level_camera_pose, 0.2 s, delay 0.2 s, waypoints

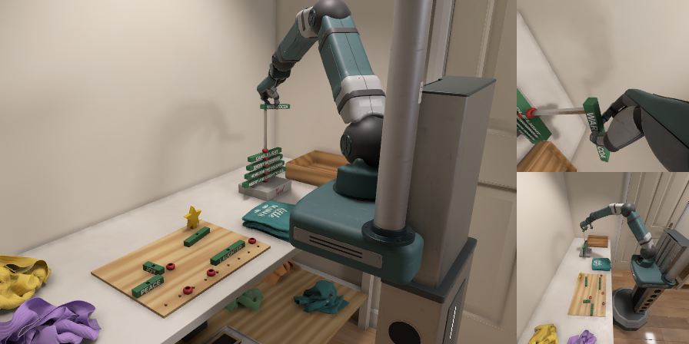R 54 288 1572, 31 85 42, -75 -5 66, 7, tips 16 32 124, 16 62 125, 7 45 63. Base. Camera 1371, 0 33 94, 100 0 0
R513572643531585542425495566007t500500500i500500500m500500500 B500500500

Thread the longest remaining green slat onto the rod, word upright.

R512572642531585542424495565000t501510498i501490497m500499500 B500500499
